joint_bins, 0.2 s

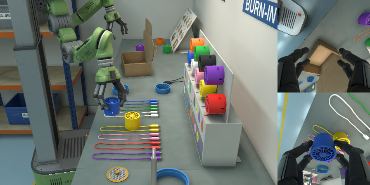R joints 64 0 38 81 132 126 46, 279 -649 108, 7 -30 -95, 92 40 -6, 52, tips 19 -34 147, 18 34 147, -18 28 146, -18 -29 146. L joints -5 -48 79 97 127 147 -21, 400 142 191, 25 -12 -96, 85 51 16, 81, tips 19 48 147, 18 -49 147, -18 -49 147, -18 49 147. Torso joints 707. Base. Camera 217 -1596 608, 16 89 -43, 98 -18 -2

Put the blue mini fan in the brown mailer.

109 108 142 139 108 148 115 75 128 128 128 128 128 128 128 128 128 128 128 128 128 128 128 128 128 128 128 165 128 128 128 128 128 128 128 128 128 128 128 128 128 128 128 128
